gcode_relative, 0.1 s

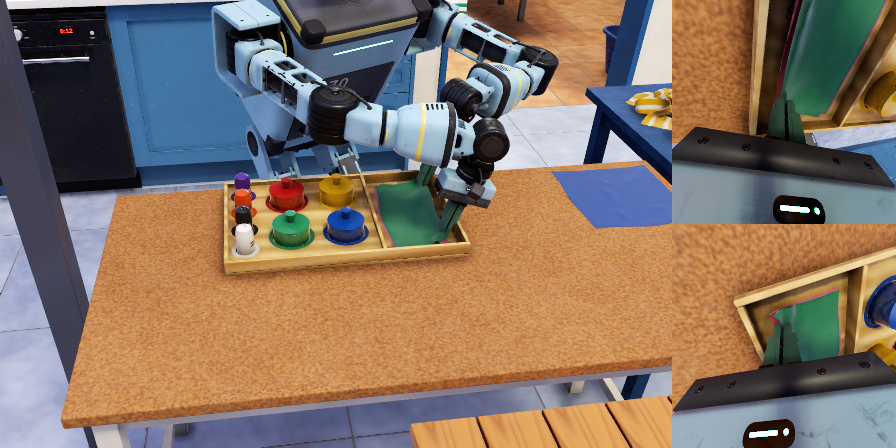R 582 -75 44, -14 -30 -94, -42 -84 34, 2. L 405 13 43, -14 -30 -94, -43 -84 33, 2. Base. Camera 1414 -898 838, -69 45 -57, 55 84 0

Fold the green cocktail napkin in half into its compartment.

T1 G91 G1 X0.0 Y0.0 Z0.0 A0.0 B0.0 C0.0 S3.0
T2 G91 G1 X0.0 Y0.0 Z0.0 A0.0 B0.0 C0.0 S2.9
